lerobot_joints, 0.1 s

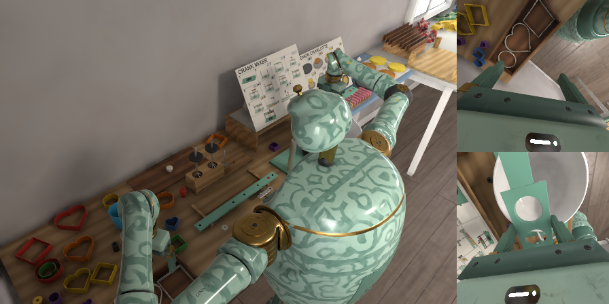R joints 124 81 -114 80 -125 117 49, 413 -581 1097, 0 0 -100, -100 -1 0, 68. L joints 90 103 -68 137 -122 126 -70, 256 415 1118, -1 1 -100, -86 -50 0, 110. Torso joints 371. Base. Camera -271 621 1943, 56 -51 -65, -67 -74 0
{"right_j1.pos": 124.4, "right_j2.pos": 80.8, "right_j3.pos": -114.1, "right_j4.pos": 80.2, "right_j5.pos": -125.4, "right_j6.pos": 117.0, "right_j7.pos": 48.9, "right_grip.pos": 62, "left_j1.pos": 90.5, "left_j2.pos": 103.4, "left_j3.pos": -68.2, "left_j4.pos": 136.7, "left_j5.pos": -121.5, "left_j6.pos": 126.3, "left_j7.pos": -69.7, "left_grip.pos": 100, "t1.pos": 371.1, "forward.pos": 0.0, "left.pos": 0.0, "turn_left.pos": 0.0}

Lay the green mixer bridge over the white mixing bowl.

{"right_j1.pos": 123.6, "right_j2.pos": 80.9, "right_j3.pos": -113.9, "right_j4.pos": 80.3, "right_j5.pos": -124.9, "right_j6.pos": 116.0, "right_j7.pos": 49.5, "right_grip.pos": 52, "left_j1.pos": 90.5, "left_j2.pos": 103.5, "left_j3.pos": -68.2, "left_j4.pos": 136.7, "left_j5.pos": -121.5, "left_j6.pos": 126.2, "left_j7.pos": -69.8, "left_grip.pos": 100, "t1.pos": 371.2, "forward.pos": 0.0, "left.pos": 0.0, "turn_left.pos": 0.0}
